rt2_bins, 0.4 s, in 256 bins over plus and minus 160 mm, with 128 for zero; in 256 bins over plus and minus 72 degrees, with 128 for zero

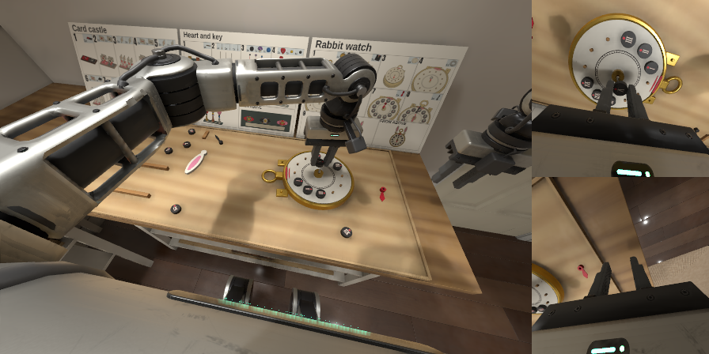R 438 -380 90, 0 0 -100, -20 -98 0, 35. L 450 -74 88, 0 1 -100, -13 99 1, 24. Base. Head 10 53. Camera 113 13 439, 59 10 -80, 17 -98 0

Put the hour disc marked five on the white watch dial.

0 128 128 128 128 128 128 174 104 80 114 128 128 124 255 128 128 128 128 128
